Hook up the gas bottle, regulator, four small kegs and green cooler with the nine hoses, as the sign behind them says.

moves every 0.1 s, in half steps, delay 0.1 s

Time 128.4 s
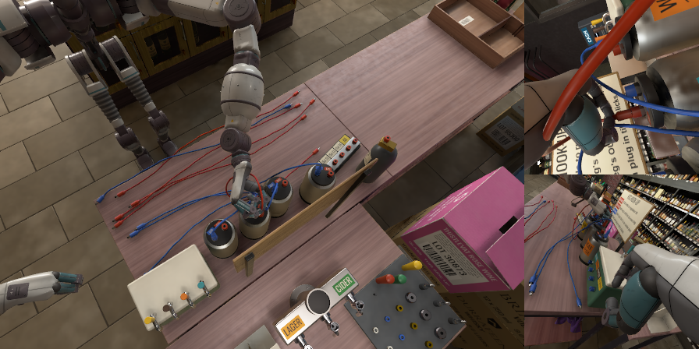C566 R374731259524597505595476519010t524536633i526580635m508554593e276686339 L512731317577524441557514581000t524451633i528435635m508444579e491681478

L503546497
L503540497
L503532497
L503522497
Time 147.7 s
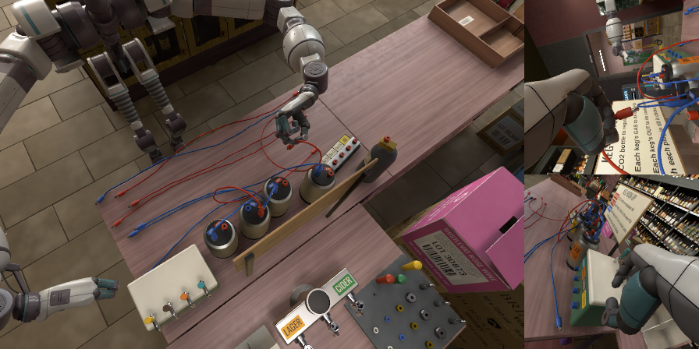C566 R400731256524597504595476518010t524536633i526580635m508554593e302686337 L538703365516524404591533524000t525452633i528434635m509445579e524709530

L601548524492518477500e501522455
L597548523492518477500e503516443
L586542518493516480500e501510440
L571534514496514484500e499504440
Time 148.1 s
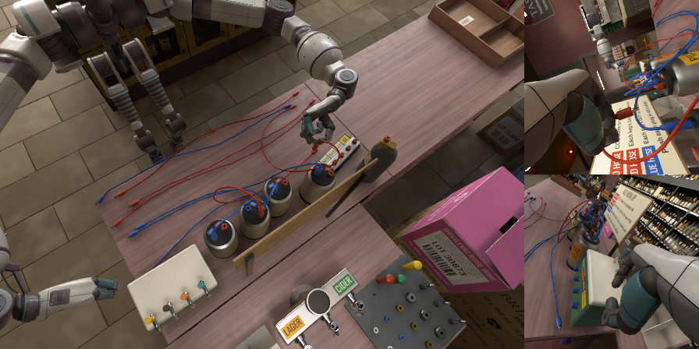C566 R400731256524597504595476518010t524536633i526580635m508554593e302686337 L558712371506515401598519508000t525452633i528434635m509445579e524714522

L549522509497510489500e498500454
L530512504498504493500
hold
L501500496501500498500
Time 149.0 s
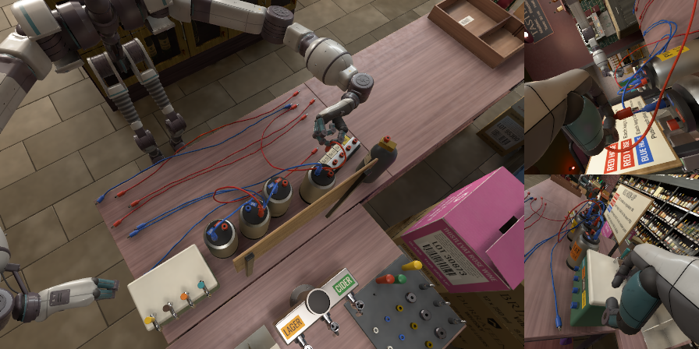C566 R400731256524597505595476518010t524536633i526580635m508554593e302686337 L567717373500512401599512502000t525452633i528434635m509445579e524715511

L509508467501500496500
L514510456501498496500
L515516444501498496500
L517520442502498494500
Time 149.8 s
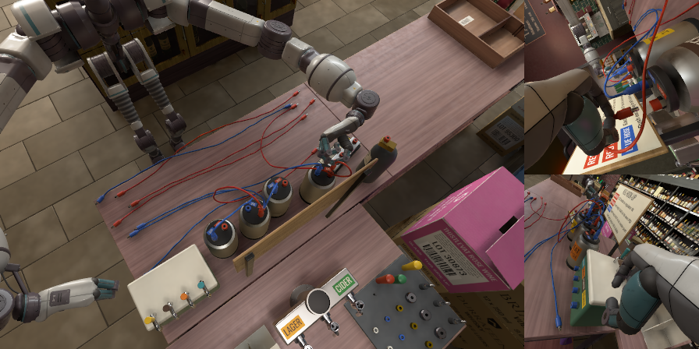C566 R400731255524597505595476518010t524536633i526580635m508554593e302686337 L572723356501513401600507501000t525452633i528434635m509445579e520713486

L502504499
hold
hold
hold
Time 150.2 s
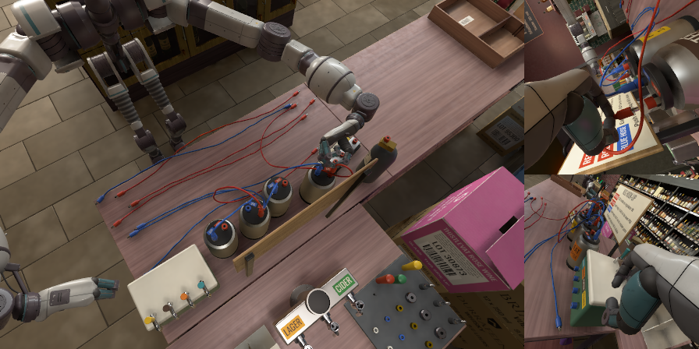C566 R400731256524597505595476518010t524536633i526580635m508554593e302686337 L572724355502513401600506502000t525452633i528434635m509445579e520714486

L500502500
L501506502502500501500
L501508504502500499500
L501508504502500499500
L501510504504500499500
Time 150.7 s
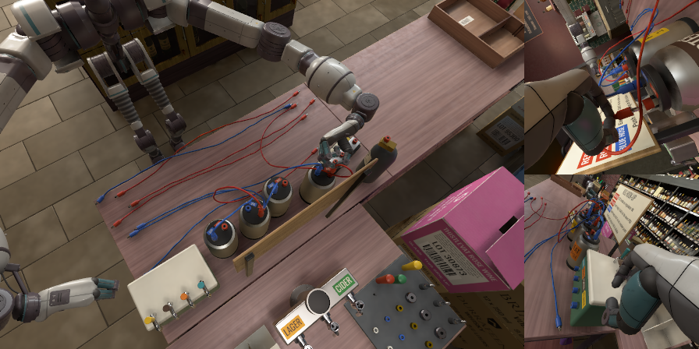C566 R400731256524597505595476518010t524536633i526580635m508554593e302686337 L572725355502514401600506502000t525452633i528434635m509445579e520714486

L501510502
L502508501
L501508498
L501508498
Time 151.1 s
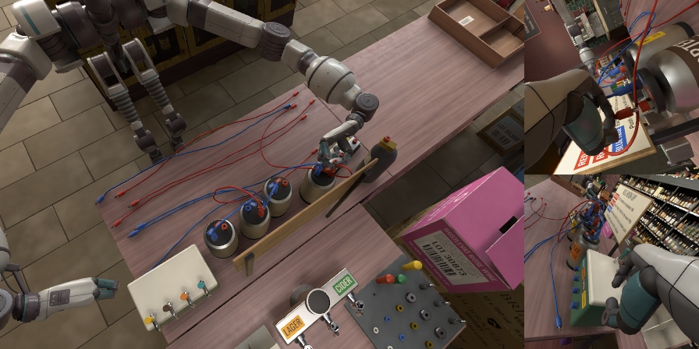C566 R400731256524597505595476518010t524536633i526580635m508554593e302686337 L573727356502516401600506503000t525452633i528434635m509445579e520714486

L501510498
L499510498
L499514498
L501514498
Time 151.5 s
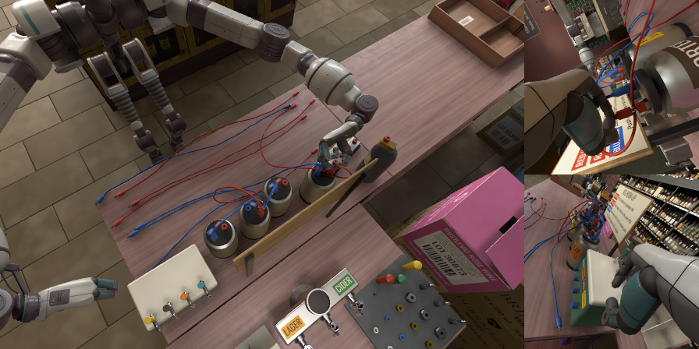C566 R399731256524597505595476518010t524536633i526580635m508554593e302686337 L572728356502515401600506502000t525452633i528434635m509445579e519714486

L502514499
L501512498
L502502499
L502502501
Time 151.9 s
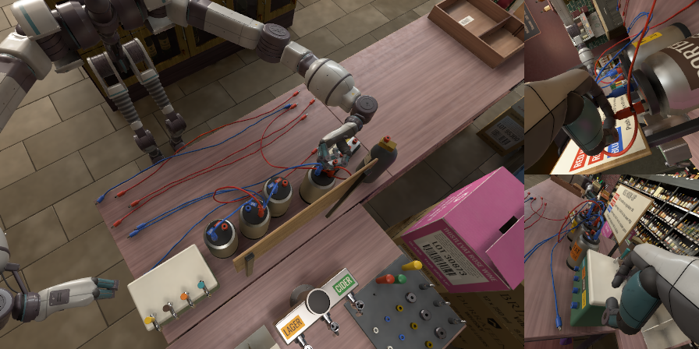C566 R399731256524597505595476518010t524536633i526580635m508554593e302686337 L572729356502515401600506503000t525452633i528434635m509445579e519715485

hold
hold
hold
hold
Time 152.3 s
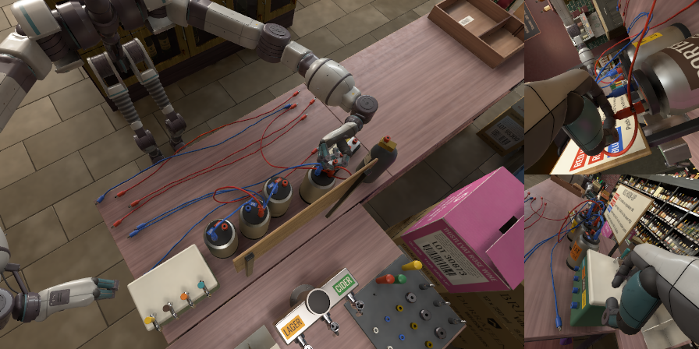C566 R400731256524597505595476518010t524536633i526580635m508554593e302686337 L573729356502516401600506503000t525452633i528434635m509445579e519715486

hold
L501508498
L501516498
L499524498
L501534498
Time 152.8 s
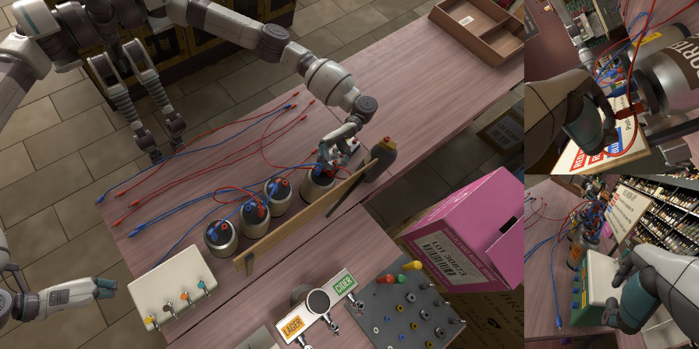C566 R399731256524597504595476518010t524536633i526580635m508554593e302686337 L572729356502515401600506503000t524452633i528434636m509445579e519715485

L502544499
L503552497t503482490
L505554497
Lt504484491i504517490
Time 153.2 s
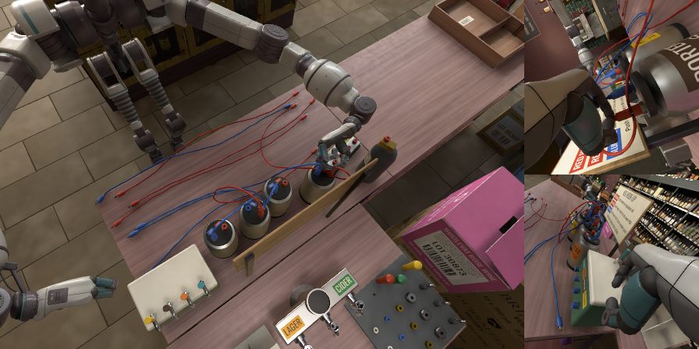C566 R399731256524597504595475518010t524536633i526580635m508554593e302686337 L572730356502514401600505502000t522453633i528434636m509445579e519716484

L505546495t504487493i503514491m500500501
L505534495t505489495i503512493m500500502
L506522493t505492496i502510495m500500504
L506512493t505493496i500508495m500501504
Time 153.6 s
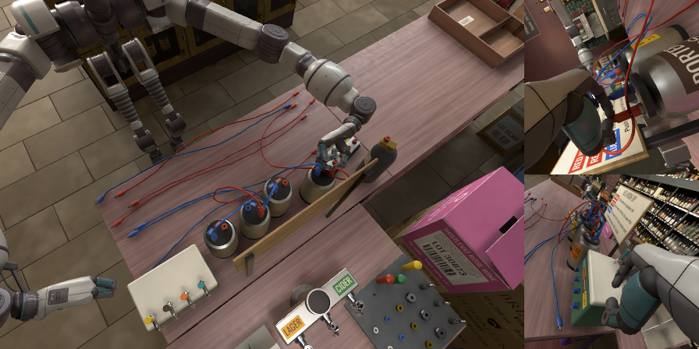C566 R399731256524597504595475518010t524536633i526580635m508554593e302686337 L572731357501515401600506502000t520453633i531434637m509445580e519716485

L504512491t505492496i498509494m500501504
L503510495i501510494
Lt507493497i502508495
Lt506496499i501505497m500500501
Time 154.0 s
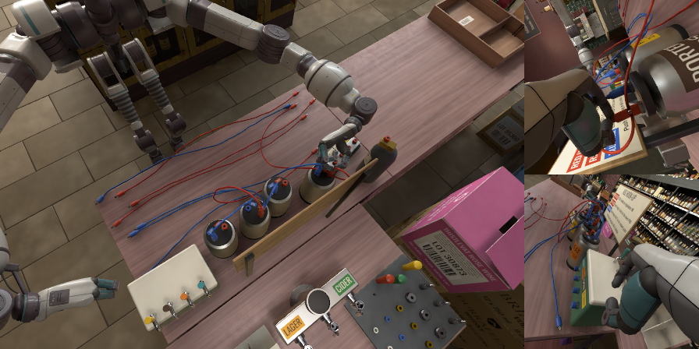C566 R399731256524597505595476518010t524536633i526580635m508554593e302686337 L572731356501516401600506502000t518453633i528434636m509446585e519716485

Lm500500502
Lt506495498i501506497m500500502
Lt506496498i501505497m500500502
Lt506495498
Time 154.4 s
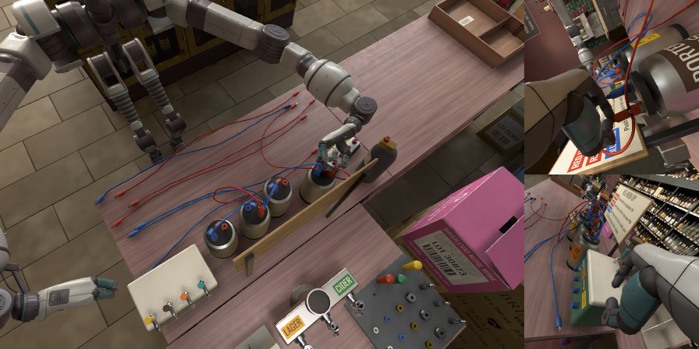C566 R399731256524597504595476518010t524536633i526580635m508554593e302686337 L572731356502515401600506503000t519453633i528434636m509446586e519716485

Li501506497
L501516498t506494498
L500524500t506493497i501507496
L502532501m500500499
L502542499t506492497i501508496
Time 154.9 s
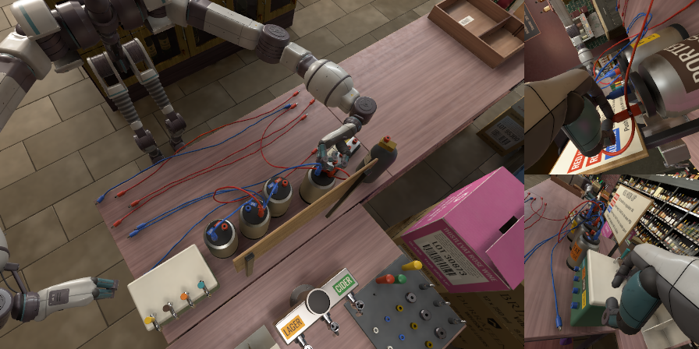C566 R399731256524597504595476518010t524536633i526580635m508554593e302686337 L572731356502515401600506503000t519453633i528434636m509446587e519716485

L503546497t507492496i502508495
L505548497t508491496i502509495m500500499
L505544495
L506536493t509490496i502510494m500500499
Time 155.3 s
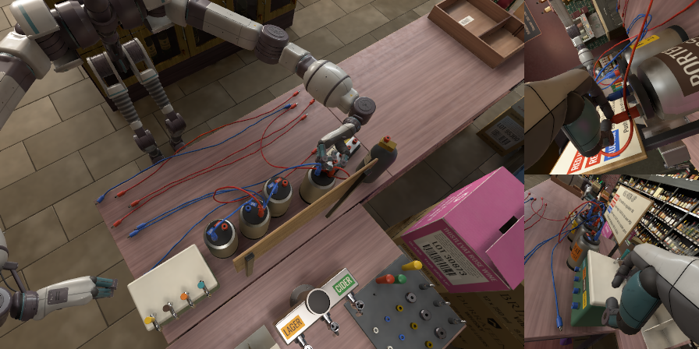C566 R399731256524597504595475518010t524536633i526580635m508554593e302686337 L572732357501515401600506502000t516453633i528434636m509446586e519717484

L506522491
L504508491t510489495i503511493m500500499
L504502491
Lt509488495i501512492m500500499
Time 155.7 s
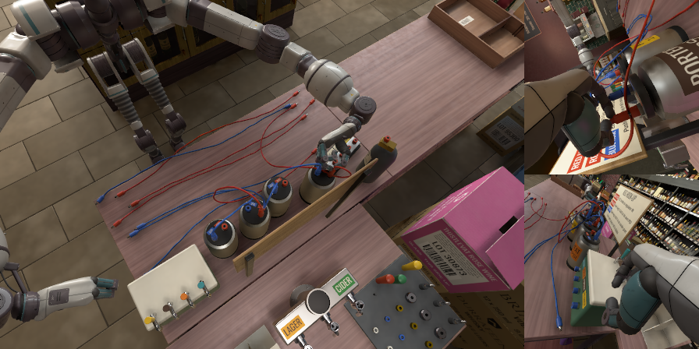C566 R399731256524597504595476518010t524536633i526580635m508554593e302686337 L572730357501515401600506502000t520453633i534434638m509446585e519716485

L502518492t506487494m500499499
Li496513491m500499498
Lt506487494i498514490
L502518494t507487494i499515490
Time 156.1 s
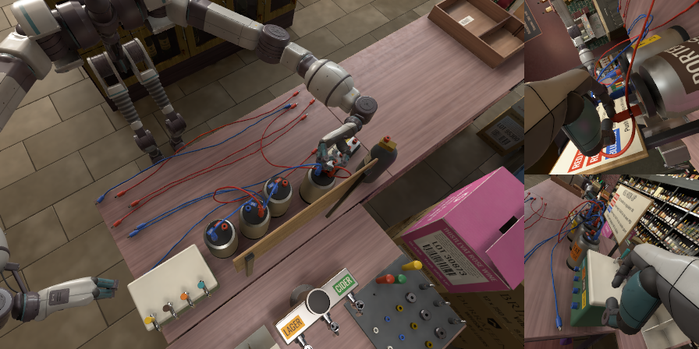C566 R399731256524597504595476518010t524536633i526580635m508554593e302686337 L572731356501515401600506502000t519452632i529434637m509445583e519716485

L502524494501496496500t507487494m500500499
L503532497t507488495i502513492
L503540497
L503550495t508487494i502514491
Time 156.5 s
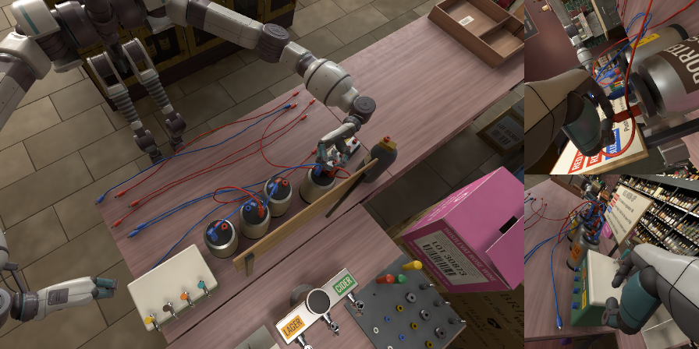C566 R399730256524597504595475518010t524536633i526580635m508554593e302686337 L572731356503515401600505503000t518452633i529434637m509445582e519716486

L504558493t507486493i501514490
L504556491i502515490
Lt511486493
L507544489i503516489m500500499
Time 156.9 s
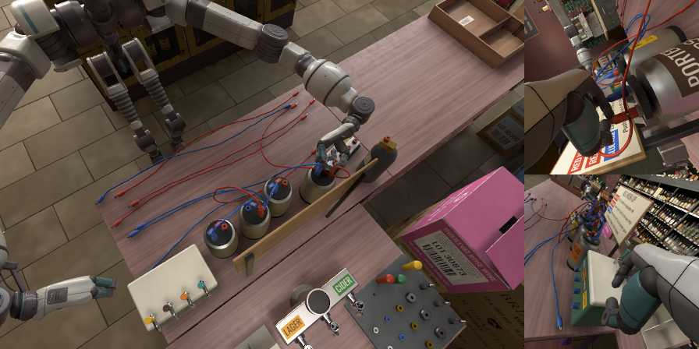C566 R399730256524597504595475518010t524536633i526580635m508554593e302686337 L572732357503515401600505503000t515452632i527434637m509445582e519717486

L507532489t511485492i504516489
L505522489
L505510489t511484492i504517488m500500499
L504506491i504518488
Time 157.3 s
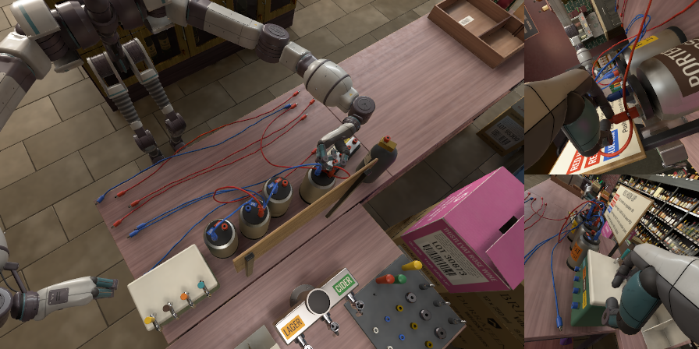C566 R399731256524597504595476518010t524536633i526580635m508554593e302686337 L572732357502516401600505503000t515452632i528434637m509445581e519717487

Lt511483491m500500499
Li504518487
Lt510482490i504519487m500500499
hold
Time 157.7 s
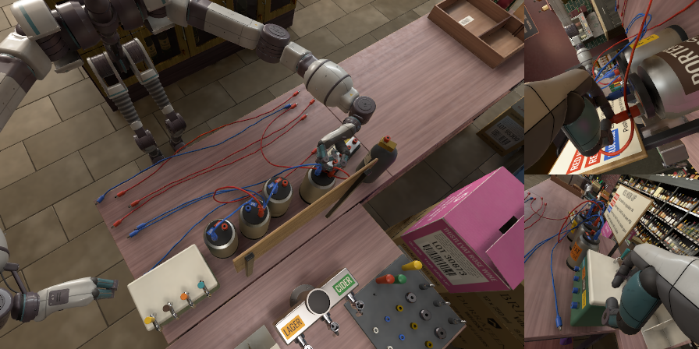C566 R399731256524597504595476518010t524536633i526580635m508554593e302686337 L572731356502516401600505503000t516452632i528435636m509445580e519717487

L505510495t511481490
L505506497m500499499
L505496497502500499500
L505486497505500497500i504519486
L506480500509500498500
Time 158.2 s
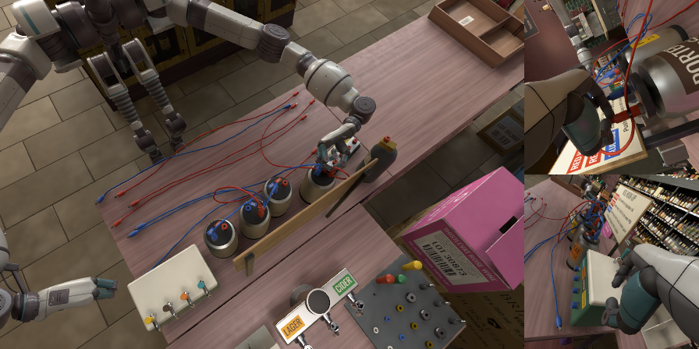C566 R399731256524597505595476518010t524536633i526580635m508554593e302686337 L572731356502516401600505503000t516451633i528435636m509444579e519716486

L507474504510498503500
L514476510511498507500
L521488516512500516500t509484492i503517489
L523498514511500520500t509488494i503513491m500500499
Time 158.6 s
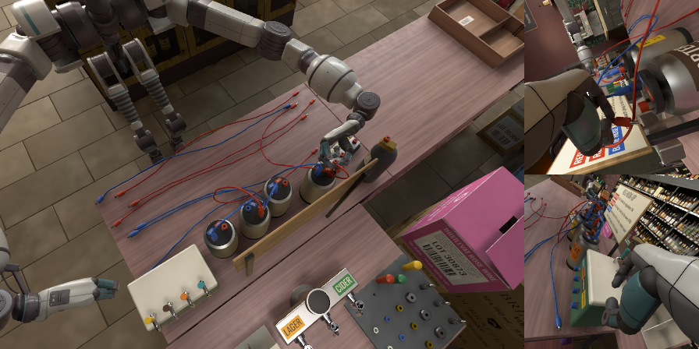C566 R400731256524597505595476518010t524536633i526580635m508554593e302686337 L574727357502523403600507504000t517451633i528435636m509444579e520712486

L520506511512500518500t509492496i502510494
L514514508507500512500t508494498i501507496m500501501
L507516504t508496499i500505497m500501504
L502518501501500502500m500501506
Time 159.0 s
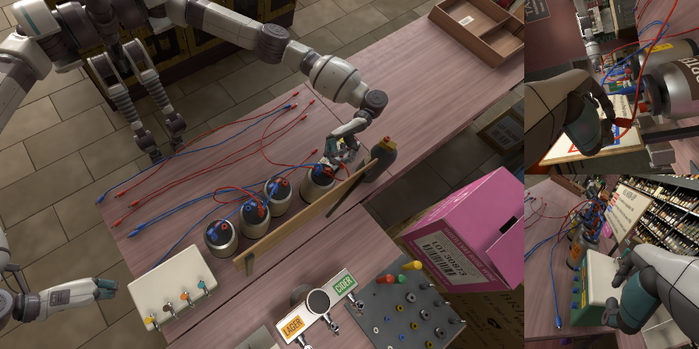C566 R400731255524597505595476518010t524536633i526580635m508554593e302686337 L578727359499530405598519505000t517452633i530436636m509444578e518708477

L500514500m500501505
Lm500500504
Lm500500502
hold
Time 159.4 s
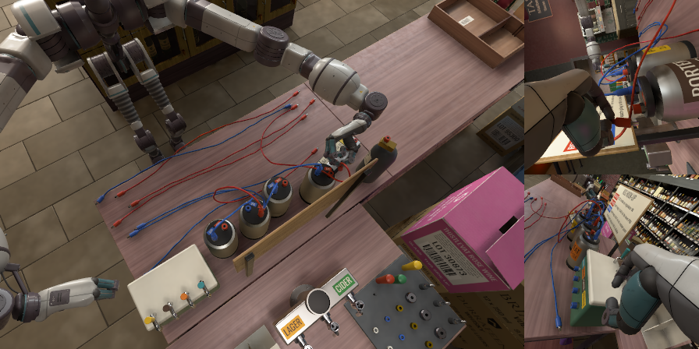C566 R400731256524597505595476518010t524536633i526580635m508554593e302686337 L578730360498531405598520505000t516452633i528436636m509446585e517709475

L500502500
hold
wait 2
L498498499499496504500
L496494499497492510500
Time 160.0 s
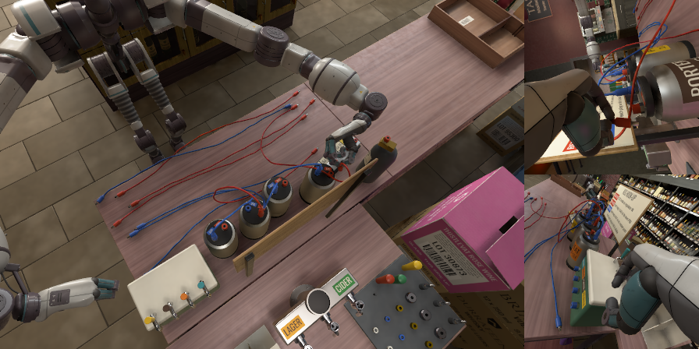C566 R400731256524597505595476518010t524536633i526580635m508554593e302686337 L578730359499531405598520505000t516452633i528436636m509445586e517709475

L493488502494488517500m500500501
L491482502492484523500
L491486504491480527500
L493488504489480526500e508534579
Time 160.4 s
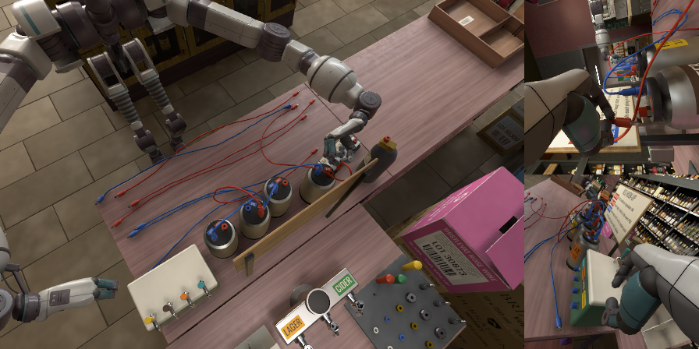C566 R400731256524597505595476518010t524536633i526580635m508554593e302686337 L577727359505527404592536515000t516452633i528436636m509446586e520716491

L494494507489480526500m500500501
L498498508489480526500
L498506506492484523500m500500501
L499510504494488517500m500500501
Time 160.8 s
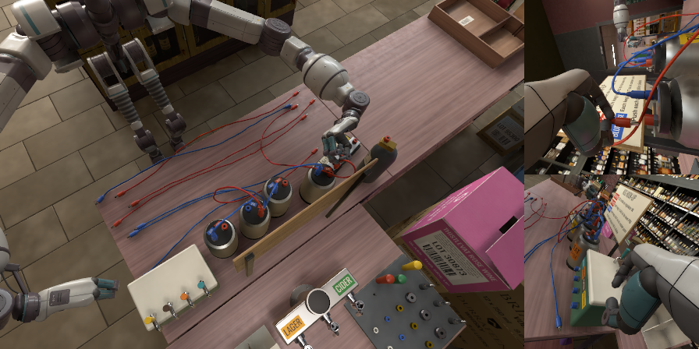C566 R400731256524597505595476518010t524536633i526580635m508554593e302686337 L576727361513524404583551524000t516452633i528436636m509446587e521721501

L498508499
L499508498
L501504498498500499500
hold
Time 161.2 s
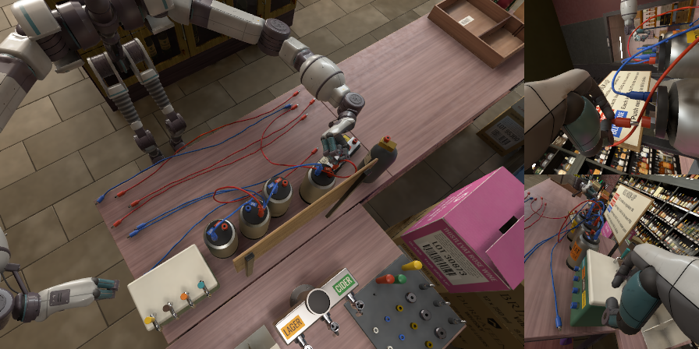C566 R400731256524597505595476518010t524536633i526580635m508554593e302686337 L576728361516523404579556526000t516452633i528436636m509446588e521725505

Lm500500499
hold
hold
L497500495496504499500
L494500492495508497500
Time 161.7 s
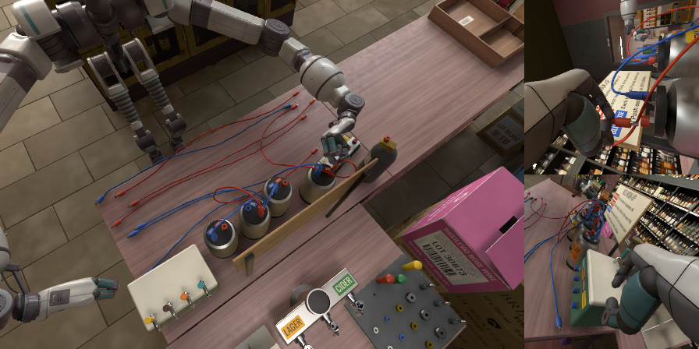C566 R400731256524597505595476518010t524536633i526580635m508554593e302686337 L576728361516522404579556526000t516452633i528436636m509446587e521725505

L490500483495510497500
L487498478495508497500
L486500474
L484500473
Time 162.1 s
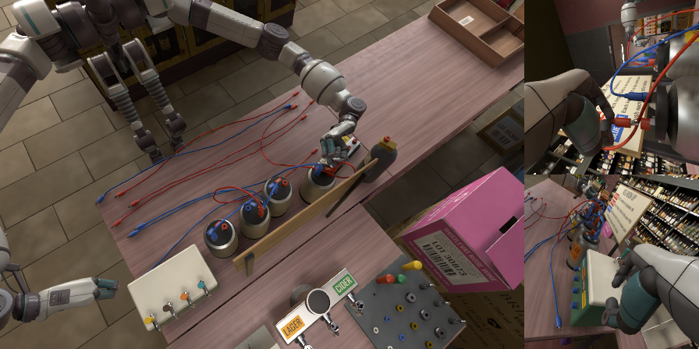C566 R400731256524597505595476518010t524536633i526580635m508554593e302686337 L574728357510518402582555518000t516452633i528436636m509446587e519726497

L486500476
L487500480
L493500488
L501500498
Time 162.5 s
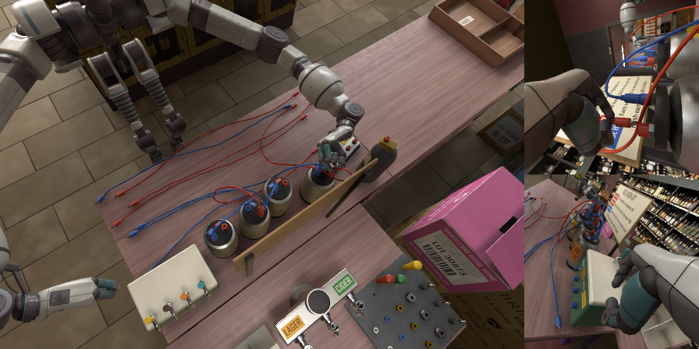C566 R400731256524597505595476518010t524536633i526580635m508554593e302686337 L571728353510518402582555518000t516452633i528436636m509446587e519726495

L508500510
L513498520500502500500
L513498520
L509500515
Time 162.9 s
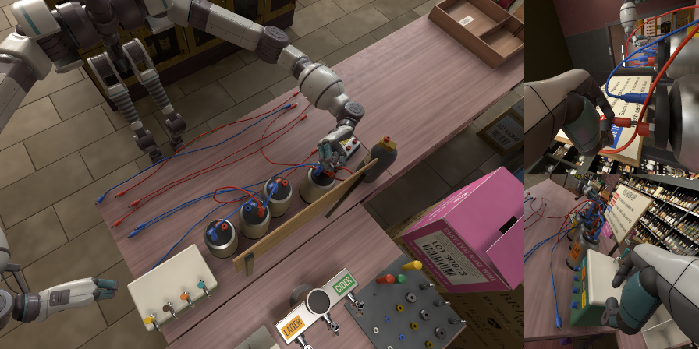C566 R400731256524597505595476518010t524536633i526580635m508554593e302686337 L572728354510518402582555518000t516452633i528436636m509446587e519726496

hold
hold
hold
L503496505500498500500
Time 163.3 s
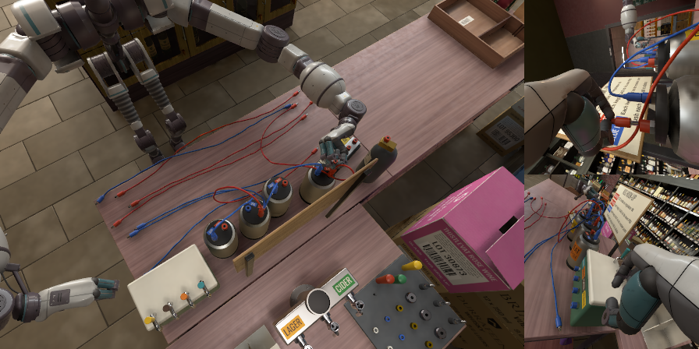C566 R400731256524597505595476518010t524536633i526580635m508554593e302686337 L573728356509518402582555518000t516452633i528436636m509446587e519726496

L505492512500494500500
L511484521500490500500
L515482531500488500500
L515482537500488500500
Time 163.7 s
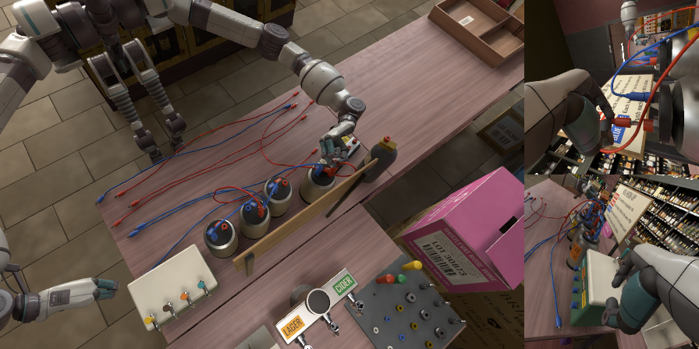C566 R400731255524597505595476518010t524536633i526580635m508554593e302686337 L575726358513518403581555521000t516452633i528436636m509446587e520726501

L516486543500490500500
L518494548
L519504553
L517508552
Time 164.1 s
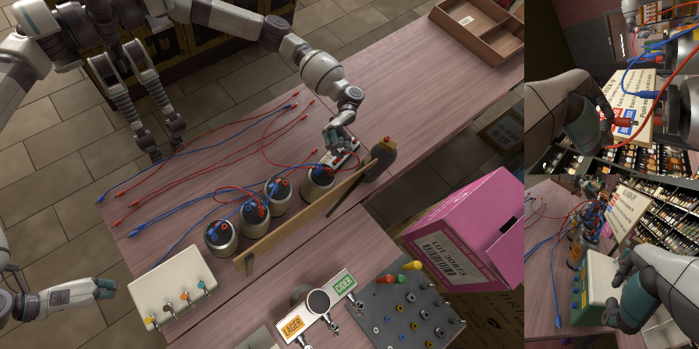C566 R400731256524597505595476518010t524536633i526580635m508554593e302686337 L578723367520518404579555527000t516452633i528436636m509446587e521725512

L518512550
L516518541
L514520535m500500499
L508520523
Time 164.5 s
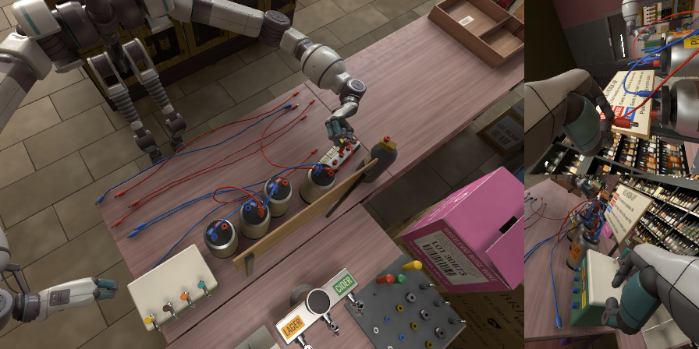C566 R400731256524597505595476518010t524536633i526580635m508554593e302686337 L582726377520518404579555527000t516452633i528436636m509446587e521726519

L505516514
hold
hold
hold
